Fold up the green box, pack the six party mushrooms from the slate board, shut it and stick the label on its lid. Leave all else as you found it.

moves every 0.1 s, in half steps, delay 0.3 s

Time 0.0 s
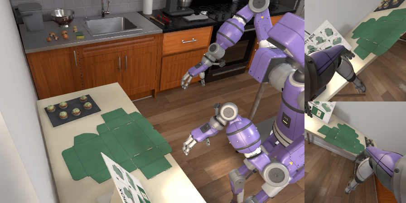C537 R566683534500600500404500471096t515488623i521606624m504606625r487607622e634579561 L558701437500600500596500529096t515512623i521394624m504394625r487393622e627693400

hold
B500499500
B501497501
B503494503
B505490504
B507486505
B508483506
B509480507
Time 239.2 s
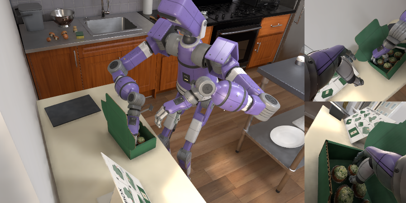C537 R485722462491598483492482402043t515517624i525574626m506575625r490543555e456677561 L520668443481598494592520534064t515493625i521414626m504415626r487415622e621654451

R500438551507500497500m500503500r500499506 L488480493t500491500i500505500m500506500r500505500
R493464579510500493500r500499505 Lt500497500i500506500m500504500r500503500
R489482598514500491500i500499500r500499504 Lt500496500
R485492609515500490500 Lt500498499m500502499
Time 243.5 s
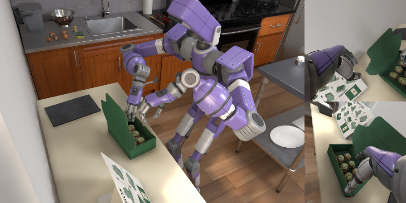C537 R487703493498600495468495405096t515488623i521604625m504606625r487606622e472665590 L503657435480598495594521526032t515477625i521430625m504430625r487429622e597653421

R502512514490530485500t499510499i500491499m500488500r500488500 L451498532501486497500
R502512514490528485500t499508499i500491499m500488500r500488500 L453498531501488497500
R503510512490528485500t500509500i500491500m500494500r500495500 L455498530501488497500
R502510513490528485500t500505500m500495500r500496500 L454498533499486498500
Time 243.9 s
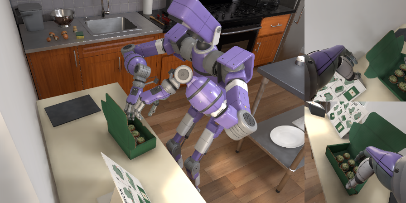C537 R488704495506599490453494412076t515500625i521591626m504592625r488591621e474668594 L496657441482598494592519534032t515477625i521430625m504430625r487429622e584652423

R501510511490530485500t500504500m500497500r500498500 L454498533500486500500
R499512512490530485500t500503500 L451500532502486499500
R499512512490528485500t500501500i500498500 L455498530501486497500
R499510512490528485500t500507499i500495499m500498499 L453498531501486497500
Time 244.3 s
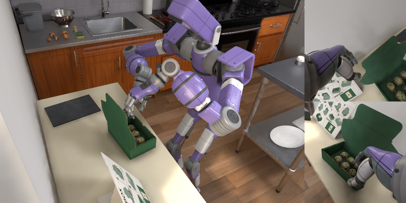C537 R488706497514597481435494424057t515510625i521581626m504583626r488582622e476671598 L486656447484599493589517542032t515477625i521430625m504430625r487429622e570651427

R500510509491526486500t500501500i500499500m500499500 L454498533499488498500
R500506504494516492500t500501500i500502500 L453500531499488498500
Rm500501500 L459498526500488500500e455482530
L473498517500492500500
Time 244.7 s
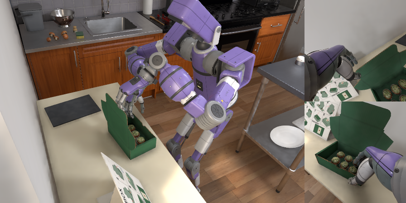C537 R488708499520594471421498439050t515514624i521577625m504580625r488581622e479674601 L477656453487599493585515551032t515477625i521430625m504430625r487429622e557649433

hold
hold
hold
hold
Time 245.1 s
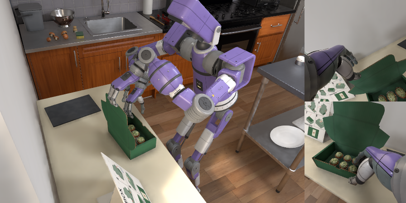C537 R488709499520593468418499443052t515513624i521580626m504581625r488581622e480675602 L470656458489599491581514557032t515477625i521430625m504430625r487429622e551646438

hold
hold
R500506500499502503500t500505500i500495500m500495500r500495500e499498503 L504512503t500494500i500505500m500505500r500505500
R503512501495502504500 L505524506501498502500
R504518500494504507500t500505500i500495500r500495500 L504532505i500505500m500505500r500505500
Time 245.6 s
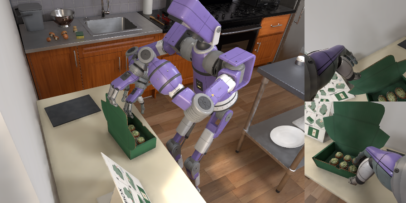C537 R488709499520593468418498443052t515513624i521580626m504581625r488581622e480675602 L470656458488599491581515556032t515477625i521430625m504430625r487429622e551646437

R504520500496504506500t500504500i500495500m500495500r500495500 L501534502t500495500i500505500m500505500r500505500
R504520498494504507500t500504500i500495500r500495500 L500530500t500496500i500505500m500505500r500505500
R503520496494504507500t500504500i500494500m500496500r500495500 L500526500t500496500i500505500m500505500r500505500
R505520497495504509500t500504500i500494500m500496500r500495500 L500518500t500495500i500505500m500505500r500505500
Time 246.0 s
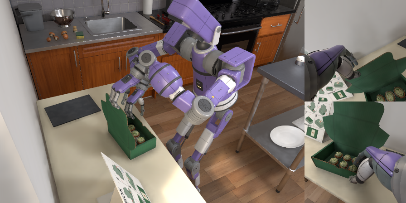C537 R489712499516593466417494445041t515519624i521574626m504575625r488575622e481677602 L471661459487599492581515557019t515470625i521436625m504436625r487435622e552650437

R505518497495504509500t500504500i500494500m500496500r500495500 L501512502t500495500i500505500m500505500r500505500
R504518498494502507500t500504500i500494500m500496500r500495500 Lt500495500i500505500m500505500r500505500
R502514499495502504500t500504500i500494500m500496500r500495500 L500502500t500495500i500505500m500505500r500505500
Rt500505500i500494500m500496500r500495500 Lt500495500i500505500m500505500r500506500
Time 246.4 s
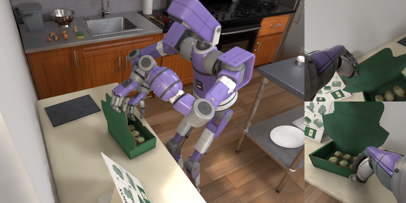C537 R489716498510592462416487447030t515523624i521567626m504569625r488569622e483681603 L471666459488599492581515557007t515465625i521443625m504443625r487442622e553653437

Rt500505500i500494500m500496500r500495500 Lt500499500i500502500m500501500r500505500
Rt500505500i500494500m500496500r500495500 Lt501490496i500505498m500502498r500502499
Rt500505500i500494500m500496500r500495500 L502502499496500502500t502480492i499509496m501504497r501504498
Rt500505500i500494500m500496500r500495500 L505502502489500514500t502474488i499512494m501506496r501505498
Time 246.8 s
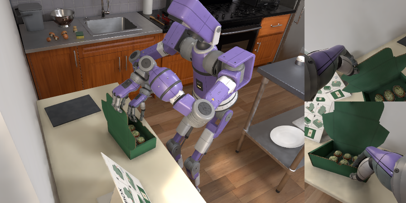C537 R490717498507591460416484448018t515529625i521560626m504565625r488562622e485682603 L471666459487599492581515557001t515463625i521447626m504447626r487447623e553653437

Rt500505500m500495500r500495500 L509502505480500527500t502476489r501505498
R502500499t500505500i500499499m500495500r500495500 L514504511477500535500i499513494m500507497
Rt500505500m500495500r500495500 L518504514475500536500
Rt500505500m500495500r500498500 L521508517477500535500r501506497e528524489
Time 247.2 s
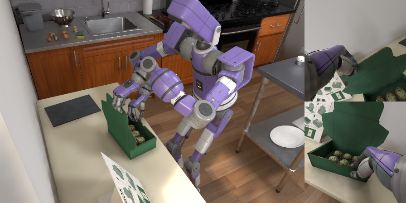C537 R489717498508591460416484448007t515535625i521554627m504559625r488556622e485682603 L471666459479596484579526555000t515460624i521447625m505447625r487447622e556655436

Rt499500500m500495500r500500499 L525512519476500533500e527524492
Rt500503499i500499500m499500500r500498499 L527518520479500530500e524530495
Rt501512496i500494498m500499498 L527526520480498527500e521534499
Rt502521492i499489496m500496497r501497499 L526534518483498526500e519536502
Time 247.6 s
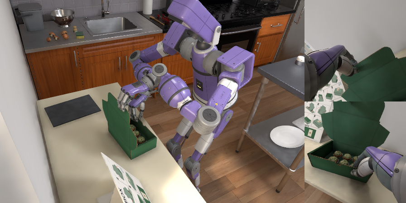C537 R490717498508591460416484448001t515538625i521555625m504554626r487554622e485682603 L475666461456584469569554548000t515459624i521447625m504446625r487445623e562660433

Rt503525489i499486494m501493496r501495498 L521542517487500519500t503479491i499515494
Rt503523490r501494497 L516550510491500513500t503478491r501506497
L508552507494498505500
L501544502498498501500
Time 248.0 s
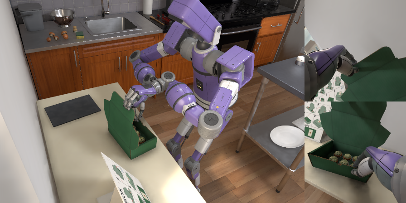C537 R490718498508591460416484448000t515541624i520554625m504554625r487555622e485682603 L480668465440569459556572540000t515457623i520445626m504445626r487444623e566666433

Rr501495498 L496526497r501505498
Lt503477489i500515494m501508496r501503499
hold
hold
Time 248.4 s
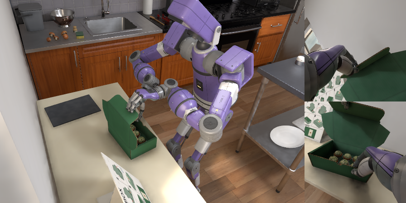C537 R490718498508591460416484448000t515541624i521553625m504554625r487554622e485682603 L482674466437565457553576537000t515459624i520446626m504445626r487446622e567670434

hold
R497500499
R495500498
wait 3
L501524502t501488495i500507497m500504498r500501500
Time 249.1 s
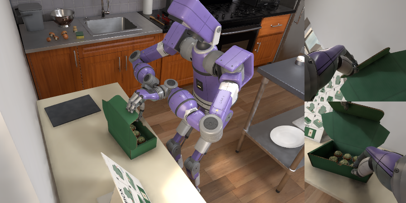C537 R490718498508591460416484448000t515541624i521553625m504554625r488554622e485682603 L482674466437565457553576537000t515459624i521446626m504445625r488446622e568670434

L507538506t499500500i500501500m500501500r500501500
L507548506t500501500i500499500m500499500r500499500
L503552501t500500499i500499500m500499500r500498500e509516505
L494552496502500495500t501498499i500499499m500500499r500497499e506512504
L490548494504500494500t501497499i500500499m500502499r500497500e506510504
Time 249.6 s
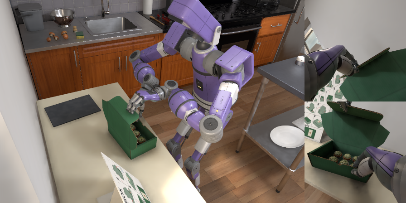C537 R489717498508591460416484448000t516541624i521553625m504554625r488554622e485682603 L483677467437564456553576537004t515462625i521444626m504443626r488445622e569673435

L487544491505500491500t501502498i499492499m500498498r500492500
L487536491506500493500t500510498i500488498m501493498r500488500
L492524493506500490500t500510499i500490499m501492498r500492499
L498514496506498490500t500507500m500493499r500495500
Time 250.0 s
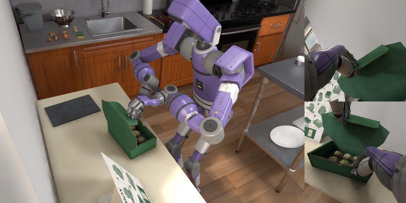C537 R489717498508591460416484448000t516541624i521553625m504554625r488554622e485682603 L483685467438566457554575538011t515465625i521441626m504436627r488442622e570675435

Lt500502501i500500501r500498500
Lm499501501
Lm500503501
Li500503500
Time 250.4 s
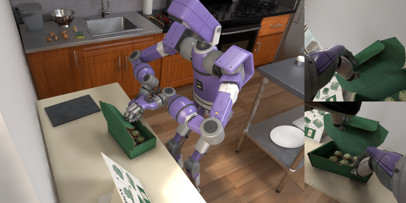C537 R489717498508591460416484448000t516541624i521553625m504554625r488554622e485682603 L482689466442570459557571541031t515475623i521429625m504428624r488432622e570675436

Rt501517493i499489495m500495498r500496498 L499502498501500497500t500504500i500499499m500498500r500496500
Rt500506498i500496498m500498499r500499500 L509486505505500491500t500509500i500493499m500491500r500490500
R498498501t500499500i500501500m500501500r500501500 L517468512509500487500t500509500i500491499
R490478498507496492500t500499500i500501500r500502500 L517450512513500481500i500493500m500492500e479468492
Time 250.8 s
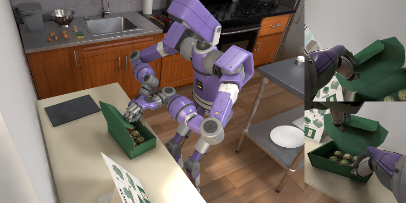C537 R489717498508591460416484448000t516541624i521553625m504554625r488554622e485682603 L482689467442570459557571541031t515475624i521429626m504430625r488430622e570675436

R479454497512492483500t500499500i500502500m500502500r500502500 L507442506516500477500i500498500
R473440504513490481500t500498500i500502500m500502500r500502500 L493434494518500474500
R471442518509492482500t500495500i500506500m500506500r500506500 L487434482520500473500m500500501
R456442534500496487500t500489500i500511500m500511500r500511499 L506446448525500482500m500501500
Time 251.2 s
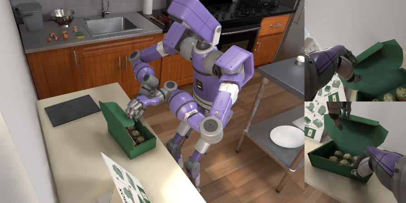C537 R488715498512592463416489446002t515538625i520555625m504555625r487556622e481678602 L485682469449579465564562545049t515484624i521420625m504420625r487421622e566670434

R439444544492500493500t500484500i500515500m500512500r500515500e500432566 L530464413530502493500m500502500e585474451
R431446546489502496500t500482500i501517500m500513500r500517500e511432574 L544476393530502499500e622478444
R428446545488502497500i501513500m500513500r500511500e517436569 L544478393531502501500e625478456
R425448547486502498500t500492500r500507500 L535488406533504500500
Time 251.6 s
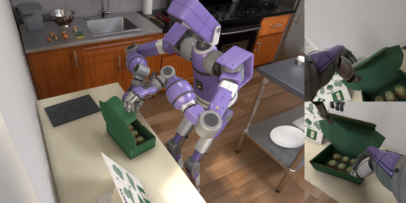C537 R481703503523591467418500443018t515531625i520563625m504564625r487564622e479666610 L485671462462590478573543553049t515485624i521421625m504420625r488421622e571663429

R423450543488504497500 L523500423535506499500
R421448529489502496500 L511510435538508500500
R422450508490500494500 L503518445538508500500
R426454480492498493500 L496526455537510498500
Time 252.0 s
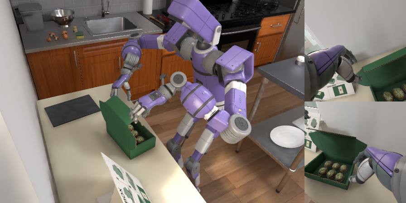C537 R466692512524588458417496444048t515516625i521579625m504578625r487579622e483654622 L493667443462593500574530560049t515485624i521421625m504421625r488421622e593659423

R431456457495498494500 L492528460539510497500
R434460440498496492500 L490528460539510499500
R437462437500496491500 L490528465538510500500
R460474457499498494500 L494518478522506500500
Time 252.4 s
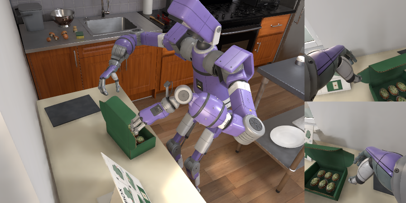C537 R451681511528584453417496444049t515515625i521579625m504579625r487579622e479654617 L494671433464589527579513560049t515485624i521421625m504421625r488421622e600660423

R485490483 L498508492509502500500
hold
hold
hold
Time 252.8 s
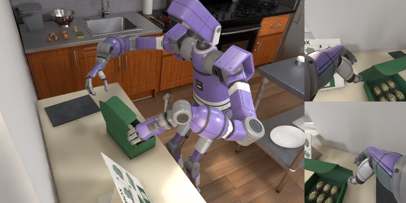C537 R441675501534582453419501442049t515515625i521579625m504579625r487579622e474656605 L492675428467582547582500557049t515485624i521421625m504421625r488421622e600661423

hold
L500502500
L500502500
hold
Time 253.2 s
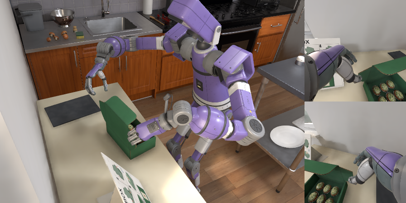C537 R441675501533582453418500442049t515515625i521579625m504579625r487579622e474656605 L492675428467582547582500558049t515485624i521421625m504421625r488421622e600661423

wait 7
L499498503
hold
hold
hold
R499520485500496500500t500506500i500495500m500496500r500495500 L494520512500496500500t500495500i500505500m500505500r500505500
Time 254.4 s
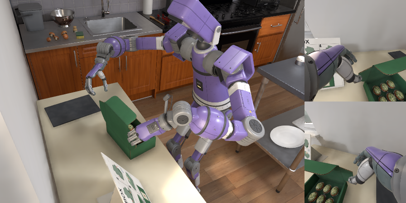C537 R441675501533582453418500442049t515515625i521579625m504579625r487579622e474656605 L492675429467582547582500558049t515485624i521421625m504421625r488421622e600662423

R501540469500494500500 L489538523500494500500
R509552463500494500500t500506500i500495500m500496500r500494500e495518476 L481550531t500495500i500505500m500505500r500505500
R516546468t500505500i500495500m500496501r500494500 L480548527500498500500t500496500i500504500m500505500r500505500
R518540478t500504500i500495500m500496501r500494500 L483540524t500496500i500504500m500505500r500505500
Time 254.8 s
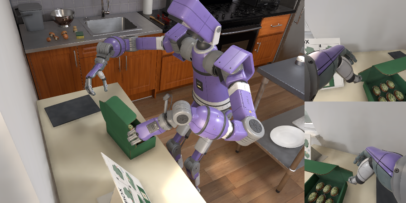C537 R441678500534582454419500441045t515517625i521576625m504577625r487577622e473658603 L492677430466582546581500559044t515483624i521423625m504424625r488423622e600663424

R516532483t500504500i500495500m500495500r500494500 L487534519t500496500i500504500m500505500r500505500
R510522489t500505500i500495500m500494500r500494500 L491522513t500496500i500504500m500505500r500505500e495504503
R505516491t500505500i500495500m500494500r500494500 L495516509t500496500i500504500m500505500r500505500
R502510495t500505500i500495500m500495500r500494500 L497508504t500496500i500504500m500505500r500505500
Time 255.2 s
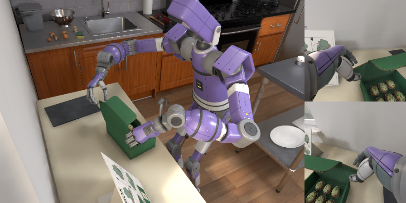C537 R444687494535582454420500440033t515523625i521570625m504572626r487569622e473661600 L488686435465582546580500560033t515478624i521429625m504430625r488429622e597668425

Rt500505500i500495500m500494500r500494500 Lt500496500i500504500m500505500r500505500
Rt500505500i500495500m500494500r500494500 Lt500495500i500504500m500505500r500505500
Rt500505500i500495500m500494500r500494500 L500500500t500495500i500504500m500505500r500505500
Rt499505500i500495500m500494500r500494499 Lt500495500i500504500m500505500r500505500
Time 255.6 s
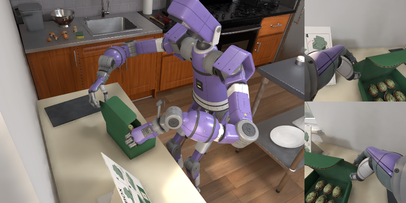C537 R445690492535582454420500440021t515529625i521564625m504565626r487562622e473662599 L487689437465582546580500560023t515473624i521434625m504436625r488436622e597668425

R502500499500502500500t499505500i500495500m500494500r500494499 L500500500500498500500t500495500i500504500m500505500r500505500
R503502501500508500500t500506500i500495500m500494500 L501502502500492500500t500495500i500504500m500505500r500506500
R504502505500516500500t500506500i500495500m500494500 L504502505500484500500t500495500i500504500m500505500r500506500
R510500506502530499500t500503500i500496500m500498500r501500500 L511500508499470498500t500495500i500504500m500505500
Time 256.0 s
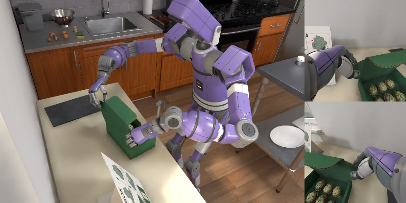C537 R445689492535582454420500440008t515535625i521558625m504557626r487555622e473662599 L487689437465582546580500560012t515467625i521439625m504443625r488442622e597668425

R515500508502544499500t501512496i499495498m500497498r501498499 L513500514499458498500t499495500i500504500m500501500r500501500
R522502509500554500500t503523490i499490495m500494496r501496498 L513500518500446500500t500500499i500504500
R526502508500560500500t504530485i499486493m500491495r501494497 L513500523500440500500i500505500r500501499
R528500502500562500500i499487493m501491495 L511500528500438500500t500496499i500502500m500502499r500503499
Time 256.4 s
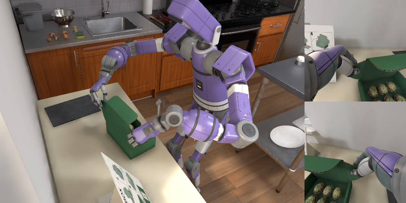C537 R446690493527582450412500453001t515537626i521553626m504553626r487554622e474663601 L488689438459582540570500572003t515463625i521443625m504447626r487447622e598670426

R530498497500560500500t504529486i498486493m501490495 L506500531500440500500t502484496i500504498m500504498r501505498
R530498493500556500500e493526435 L502500532501444502500t504473490i499509495m500508496r501507497e426528526
R531498490500550500500i497484493r500496498 L498500532502450499500t505468486i499513493m501511495r502509496e422522531
R528498484500542500500 L493500532502458499500t505471486i499515492m501512494e424518532
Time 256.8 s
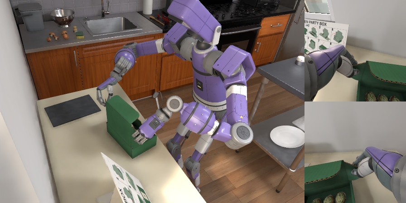C537 R450690494504582443400500492000t515540624i523552625m504553625r488554621e475668596 L490689441446582519535500594001t513464625i521448625m504446626r487444623e590676430

R525498484500532500500 L490500529500468500500t505473487i499517492r501505498
R519500484500516500500 L491502522500482500500i497519491r500502499
R512500488500504500500i492483492r500499500 Lt502473487i496517493m501510495r500499500
Lt502474487m501508495r500501500
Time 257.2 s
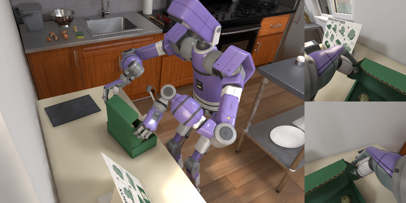C537 R454689493484582445404500527000t517540624i528552625m504552625r488551620e474672583 L490689445442582500501500600000t516458624i523445625m504448625r488450621e577680436

Ri495480490 Li496520490
R505500496t503527487i502481491
hold
hold
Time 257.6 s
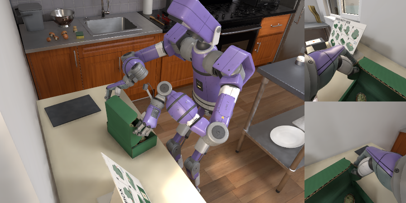C537 R455689492481582446405499532000t516541624i516554625m503551625r488550620e474673580 L490689447442582497495500600000t515458624i520445625m503448625r488451620e574680437

R509500496499500498500t498524489i495482492m501494497r500499500 L501502511500500500500t501475489i496516493m501508497r500502499
R516502497499504498500t498512496i496491497m500498499 L501502517500496500500t500489496i498507498m501503499r500501500
R521502492500504500500t500499500i501500500m500501500r500501500 L497502521502496499500t500501500i500499500m500500499r500499500
R520500486500504500500i506501500r500502500 L491502524502496499500m500499499e476498509
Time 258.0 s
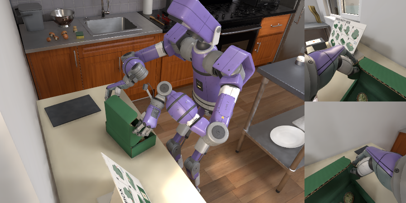C537 R455689493481582446406499533000t520541624i525555626m504550624r488550620e474673580 L490689447442582497495500600000t516459624i524445625m503448624r488451621e574681437

R520500482t500498500i503500500m500502500r500503500 L486500527t500502500i501499499m500499499r500498500e474474497
R517500481499502498500t499498500i501498499m500502500r500503500 L486500522500498500500t500502500i500500499m500498500r500497500e473454484
R516500482t499496500i500496498m500504500r500504500 L488500517t500504500i500501499m500496500r500496500e479462488
R512502483t497490499i498499496m500511500r500509501 L491504513t499509500i499498498m500490500r500493500e484484499
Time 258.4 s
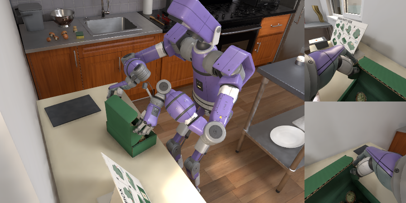C537 R458690492478582447407500537003t520540624i524563627m504552625r488551620e475674576 L490689450443582494490500600002t516460624i524440626m503446625r488450621e570679438

Rt495490499i498496496r500510501 L490502511i498499498m501492501r500492500
R506500490t495491499i497494496r500508501 L491502509t499506500i496501498m501494501r500491501
Rt498498501i497493498m500503501r500505501 Li496504499r500493501
Rt500502501i497492498 Li497506499
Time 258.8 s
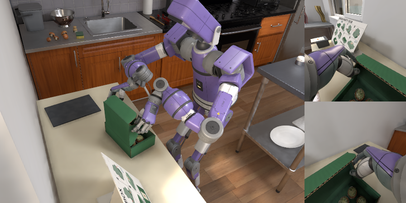C537 R460690489478582447408500539017t518532624i524569626m504559625r488558620e475675573 L488689452442581493488500599015t516466624i525432626m503440624r488444621e568675436

Li498507499
Rt500502500i499492499 L497502504501502497500i499507499
Li499508499
Ri500492499
